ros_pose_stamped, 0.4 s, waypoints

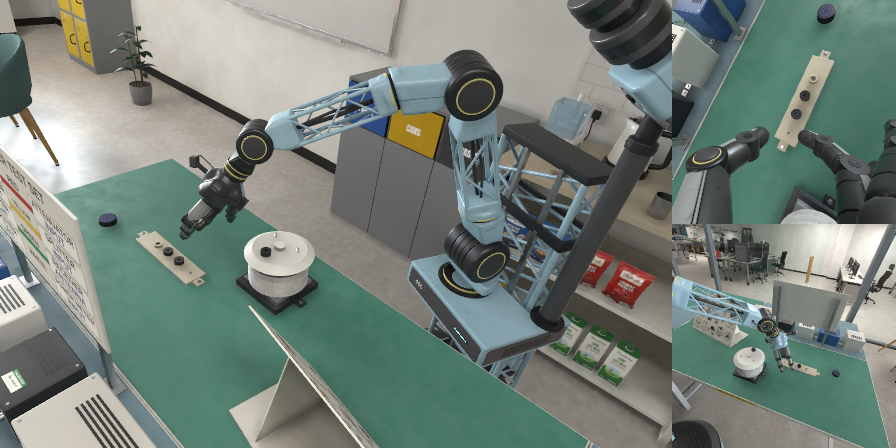R 780 -215 142, 50 -14 -85, -65 -72 -26, 38, tips 0 -32 176, 30 125 157, 0 29 178, -30 123 158. Base. Camera 904 725 826, -39 -72 -57, -91 40 12
pose: {position: {x: 0.7801, y: -0.2146, z: 0.1417}, orientation: {x: -0.886, y: 0.376, z: -0.270, w: 0.033}}
gripper: {position: 0.0379}
thumb: {thumb_x: 0.0000, thumb_y: -0.0319, thumb_z: 0.1758}
index: {index_x: 0.0303, index_y: 0.1247, index_z: 0.1566}
middle: {middle_x: 0.0000, middle_y: 0.0293, middle_z: 0.1784}
ring: {ring_x: -0.0303, ring_y: 0.1234, ring_z: 0.1582}
base: {forward: 0.0000, left: 0.0000, turn_left: 0.000}

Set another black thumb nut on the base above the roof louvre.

pose: {position: {x: 0.8189, y: -0.2486, z: 0.0872}, orientation: {x: -0.920, y: 0.390, z: -0.034, w: 0.006}}
gripper: {position: 0.0384}
thumb: {thumb_x: 0.0000, thumb_y: -0.0321, thumb_z: 0.1757}
middle: {middle_x: 0.0000, middle_y: 0.0296, middle_z: 0.1784}
ring: {ring_x: -0.0303, ring_y: 0.1246, ring_z: 0.1572}
base: {forward: -0.0001, left: 0.0000, turn_left: 0.000}
